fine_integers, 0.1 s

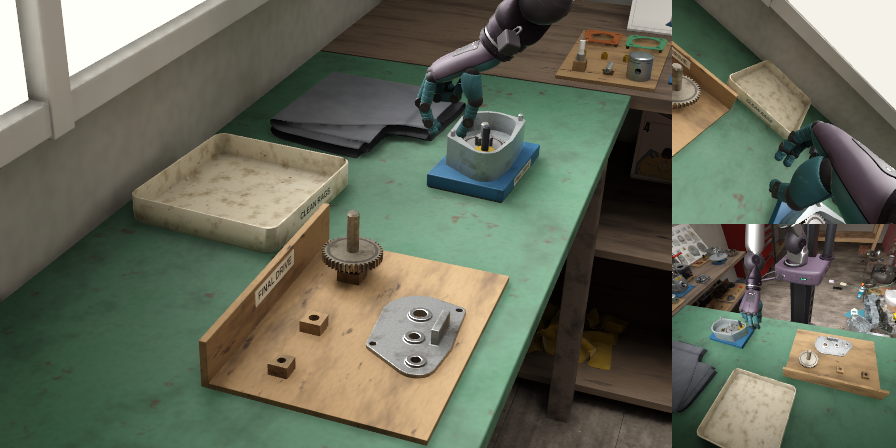R 526 18 152, 3 1 -100, 97 23 3, 24, tips 15 27 125, 24 66 126, 6 66 126, -10 40 66, -21 39 60. Camera -77 1358 770, 45 -76 -47, -86 -51 1
52560,1751,15223,19447,24466,328,2412,1482,2715,12459,2403,6632,12572,643,6621,12561,-961,4044,6603,-2091,3898,5981

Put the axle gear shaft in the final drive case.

53091,8238,15196,19454,24478,198,2398,1480,2726,12459,2405,6625,12573,645,6661,12565,-963,4033,6557,-2063,3901,5984
